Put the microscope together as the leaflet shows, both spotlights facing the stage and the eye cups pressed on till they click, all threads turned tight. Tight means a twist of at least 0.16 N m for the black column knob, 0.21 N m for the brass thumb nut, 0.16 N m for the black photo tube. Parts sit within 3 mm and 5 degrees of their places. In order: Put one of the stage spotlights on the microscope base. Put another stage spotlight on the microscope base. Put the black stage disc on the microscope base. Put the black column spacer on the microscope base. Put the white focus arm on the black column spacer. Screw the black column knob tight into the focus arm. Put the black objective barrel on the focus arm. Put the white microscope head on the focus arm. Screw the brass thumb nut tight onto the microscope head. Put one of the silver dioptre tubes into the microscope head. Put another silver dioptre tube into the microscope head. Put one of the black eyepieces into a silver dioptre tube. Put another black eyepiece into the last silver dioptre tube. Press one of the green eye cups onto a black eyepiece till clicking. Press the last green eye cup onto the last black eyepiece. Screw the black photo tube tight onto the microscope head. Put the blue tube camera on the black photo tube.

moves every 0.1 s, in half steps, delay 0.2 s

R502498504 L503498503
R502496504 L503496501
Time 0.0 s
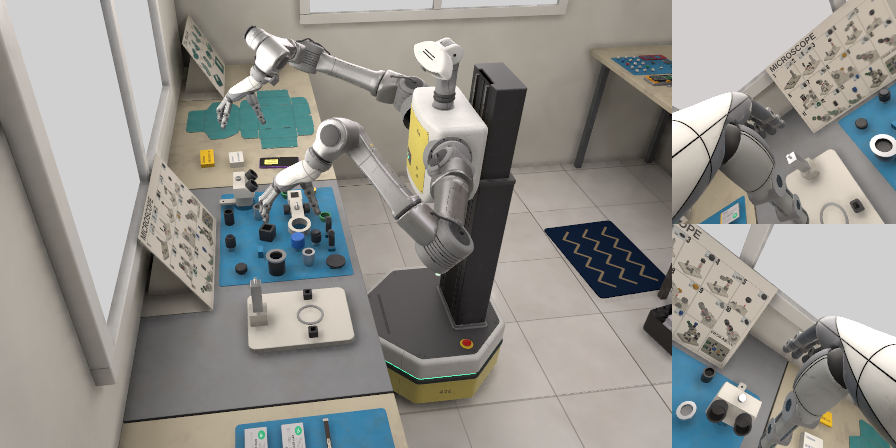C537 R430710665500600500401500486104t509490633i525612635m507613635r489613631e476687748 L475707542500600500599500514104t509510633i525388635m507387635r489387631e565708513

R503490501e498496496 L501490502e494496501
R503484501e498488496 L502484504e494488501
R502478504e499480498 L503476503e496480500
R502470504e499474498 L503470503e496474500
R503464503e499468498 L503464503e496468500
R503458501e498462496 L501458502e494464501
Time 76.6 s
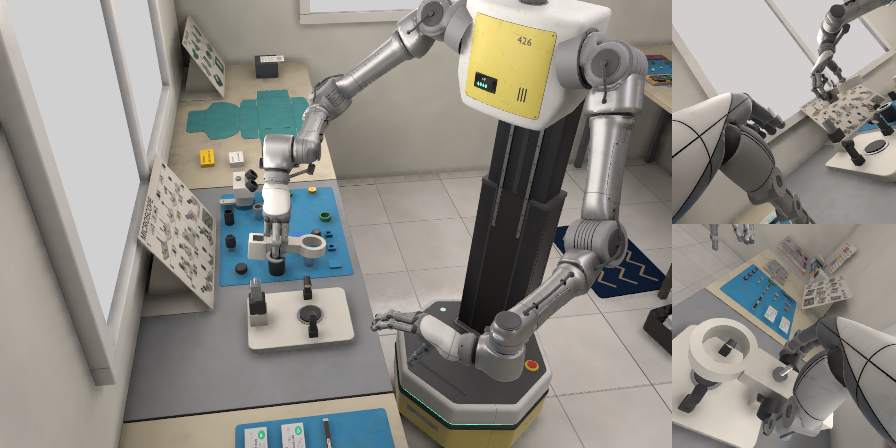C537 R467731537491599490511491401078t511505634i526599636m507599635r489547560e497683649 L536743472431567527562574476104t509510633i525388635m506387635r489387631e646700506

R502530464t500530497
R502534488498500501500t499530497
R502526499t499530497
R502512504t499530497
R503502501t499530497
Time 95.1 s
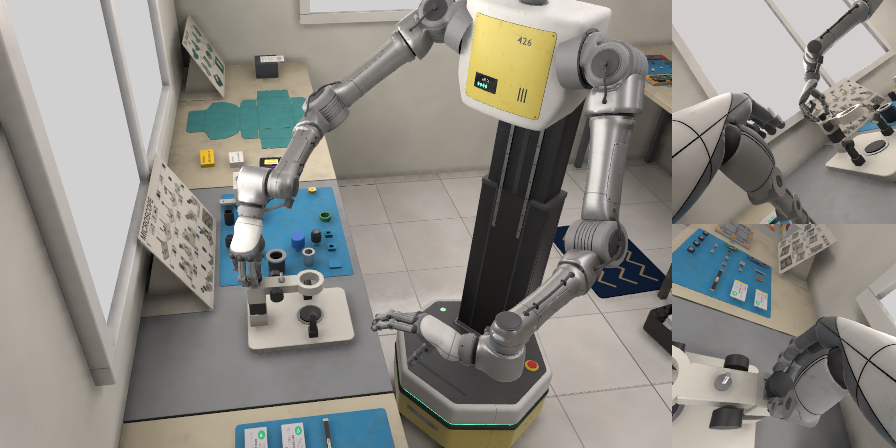C537 R452744524503600499470500405029t514525634i526570635m507570635r489547560e497680627 L536743472431567527562574476104t509510633i525388635m506387635r489387631e646700506

Rt500514497
Rt500514497
Rt500515497
Rt500507499i499497499m500497499
Rt500499500i500499500m500499500
R503496503501500502500i500501500m500501500
R507496506502500504500
R510498513502500506500t500500499i500501500m500501500
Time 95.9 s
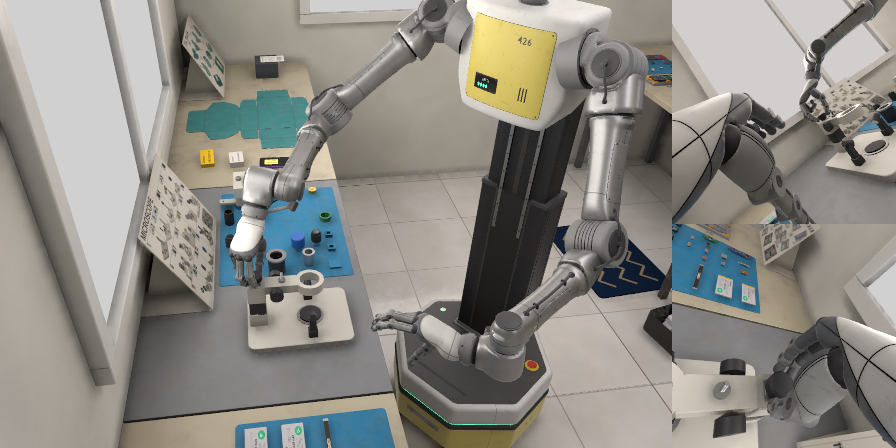C537 R452744524503600499464500407031t514523634i526570635m507570635r489547560e498682627 L536743472431567527562574476104t509510633i525388635m506387635r489387631e646700506

R510498524t500499500i500501500m500501500
R497498534t499496500i500504499m500503499
R471500545t500497501i499504499m500502498r500498505
R456502519t500499500m500499497r500497507
R459502461t500502500i497492498r500497507
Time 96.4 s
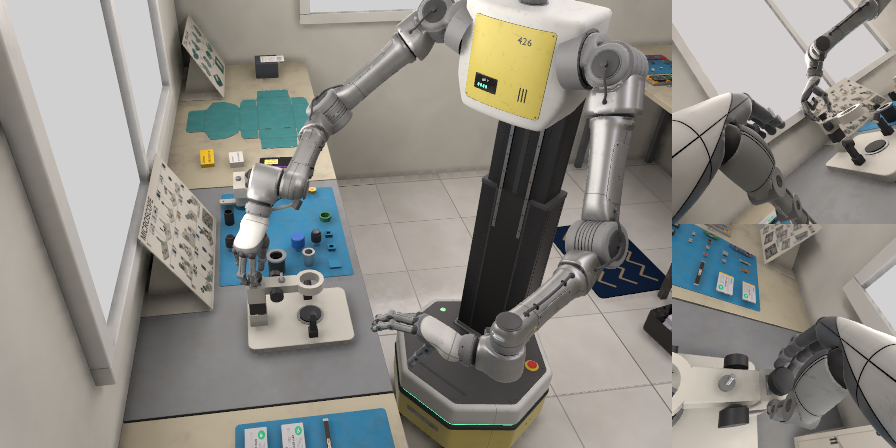C537 R452743528500600499464499407045t514521634i528583636m507581637r489547560e497682633 L536743472430567527562575476104t509510633i525388635m506387635r489387631e646700506

R490498437i498492499m501500500r500499506
R531496465i500498500m500500501
R554496488r500500503
R557496471
R554496484t501509499
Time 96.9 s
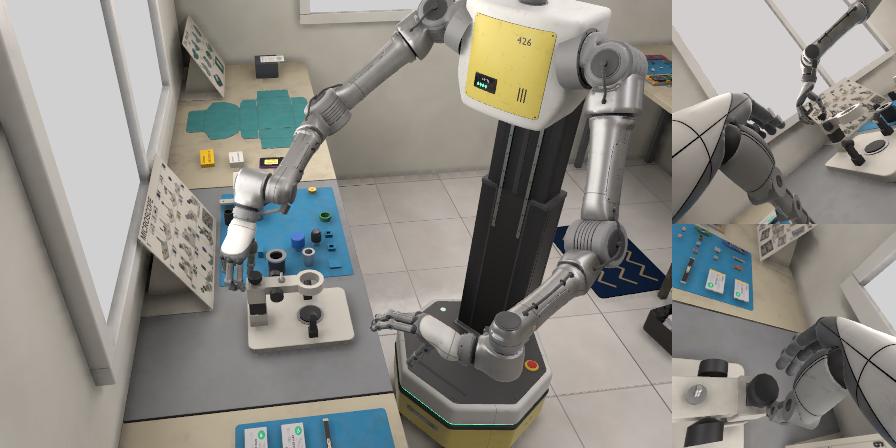C537 R449744522500600501464501407045t513517634i525578635m507579635r489544570e498681624 L536743472431567527562574476104t509510633i525388635m506387635r489387631e645700506

R554496536t502513499e505522552
R525502563
R474500546t500501500
R442498527t500498500
R430500539m499494498
